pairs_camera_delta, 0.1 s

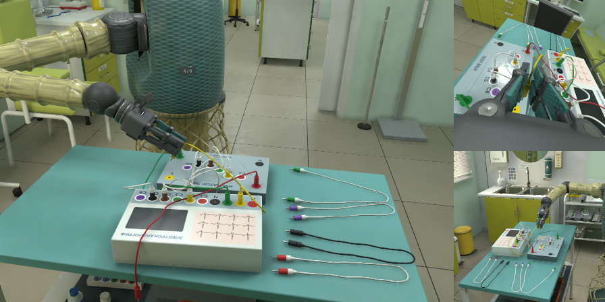R -138 -18 1082, 84 52 12, -17 47 -86, 12. Camera 664, 2 -88 -48

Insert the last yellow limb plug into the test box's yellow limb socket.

position x=-7 y=+18 z=+23 rotation rx=-0.3 ry=+0.4 rz=-1.8 grip=-12
